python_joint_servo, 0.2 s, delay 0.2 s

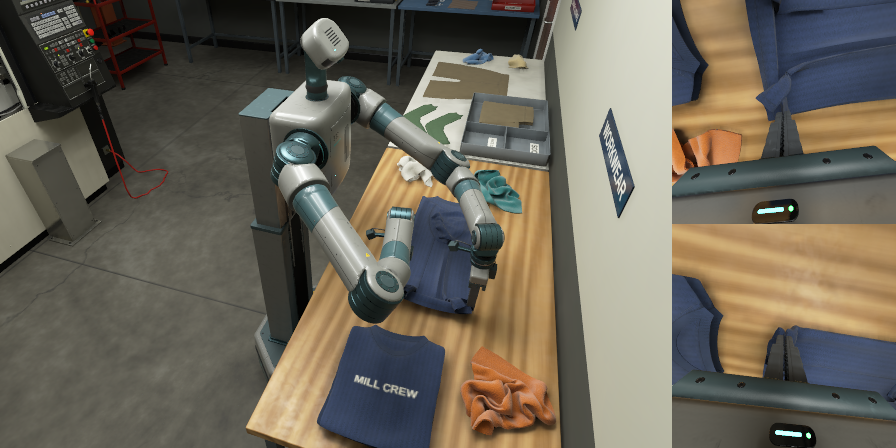R joints 71 44 -102 139 -118 85 -82, 370 -182 885, 0 -1 -100, -1 100 -1, 4. L joints 68 -11 -80 61 64 -90 70, 610 -181 883, 1 -1 -100, -2 100 -1, 2. Torso joints 788. Base. Camera 542 -1170 1941, -27 72 -63, 94 34 -2
right.servo_j([1.247, 0.762, -1.775, 2.429, -2.057, 1.488, -1.439])
right.gripper.move(0.004)
left.servo_j([1.189, -0.186, -1.402, 1.058, 1.122, -1.574, 1.224])
left.gripper.move(0.002)
torso.move(0.788)
base.move(0.000, 0.000, 0.000)

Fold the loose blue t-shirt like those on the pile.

right.servo_j([1.321, 0.605, -1.710, 2.441, -1.918, 1.588, -1.303])
right.gripper.move(0.000)
left.servo_j([1.227, -0.041, -1.366, 1.288, 1.181, -1.633, 1.289])
left.gripper.move(0.000)
